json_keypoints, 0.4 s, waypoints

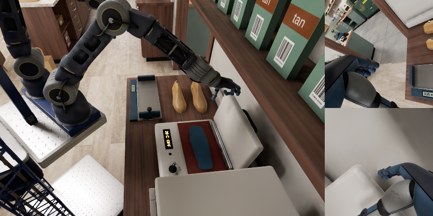R 634 -644 1195, 17 -17 -97, 69 -69 24, 81, tips 13 -11 103, 20 89 104, 5 90 105, -8 34 56. L 602 -59 1311, 0 0 -100, -100 0 0, 81, tips 13 10 103, 18 -89 104, 3 -89 105, -11 -90 102. Camera -30 -821 1747, 56 43 -71, 62 -78 1
{"right": {"points": [614.3, -623.9, 1311.9, 600.0, -609.6, 1183.3, 669.0, -678.7, 1207.3], "thumb": [13.0, -10.5, 103.1], "index": [19.7, 88.9, 104.4], "middle": [5.5, 89.7, 105.5], "ring": [-8.5, 33.6, 55.6]}, "left": {"points": [602.3, -59.4, 1430.7, 551.8, -59.3, 1310.8, 652.4, -59.4, 1310.6], "thumb": [12.6, 10.3, 103.3], "index": [17.8, -89.0, 104.3], "middle": [3.4, -89.5, 105.3], "ring": [-10.6, -90.1, 102.1]}}

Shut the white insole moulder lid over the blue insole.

{"right": {"points": [644.2, -653.4, 1289.7, 615.9, -624.7, 1166.0, 686.4, -696.0, 1174.3], "thumb": [13.3, -10.9, 103.1], "index": [19.7, 89.6, 103.9], "middle": [5.4, 89.8, 105.4], "ring": [-8.5, 34.0, 55.0]}, "left": {"points": [602.2, -59.4, 1430.5, 551.8, -59.3, 1310.6, 652.4, -59.4, 1310.5]}}
